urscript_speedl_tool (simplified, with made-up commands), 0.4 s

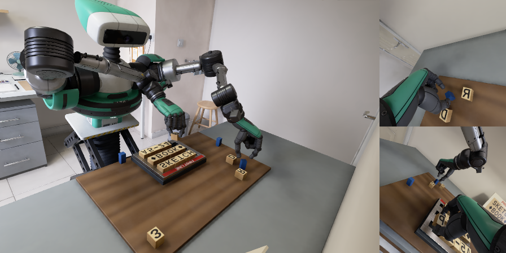R -15 348 705, 16 98 -12, 81 -20 -55, 14, tips 15 26 124, 16 65 125, 6 44 65, -10 41 57, -22 41 52. L 229 362 619, 0 100 0, -100 0 -1, 15, tips 15 -25 125, 16 -68 125, 6 -44 74, -10 -40 66, -22 -39 59. Base. Camera 429, 4 41 91, 99 -10 0

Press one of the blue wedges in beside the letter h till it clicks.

right: speedl(in_tool([-0.025, -0.007, -0.001, -0.04, -0.01, 0.28]), a=5)
right: rq_move(254)
right: set_thumb([0.000, 0.000, 0.000])
right: set_index([0.000, 0.000, 0.000])
right: set_middle([0.000, 0.003, -0.004])
right: set_ring([0.000, 0.002, -0.003])
right: set_little([0.000, 0.000, 0.000])
left: speedl(in_tool([0.000, 0.000, 0.000, 0.00, 0.00, 0.00]), a=5)
left: rq_move(214)
left: set_thumb([0.000, 0.000, 0.000])
left: set_index([0.000, 0.000, 0.000])
left: set_middle([0.000, 0.000, 0.000])
left: set_ring([0.000, 0.000, 0.000])
left: set_little([0.000, 0.000, 0.000])
set_base([0.000, 0.000, 0.000])
